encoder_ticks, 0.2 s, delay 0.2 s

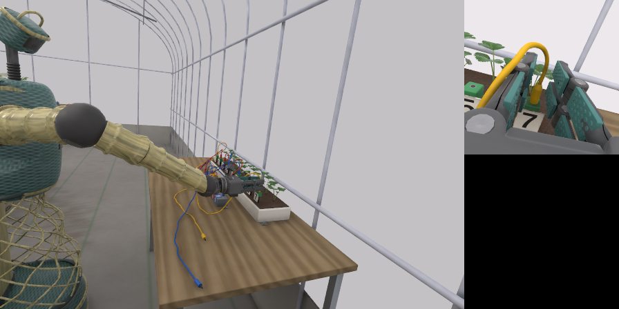R joints 109 55 42 87 -32 40 144, 1008 -509 152, 100 -4 1, -4 -100 0, 24. Torso joints 566. Base. Camera 486 -1358 498, 40 89 -23, 92 -39 10
3289,2670,2524,3037,1680,2503,3687,24,566,0,0,2048

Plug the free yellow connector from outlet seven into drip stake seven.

3315,2699,2512,3084,1684,2505,3659,24,566,0,0,2048
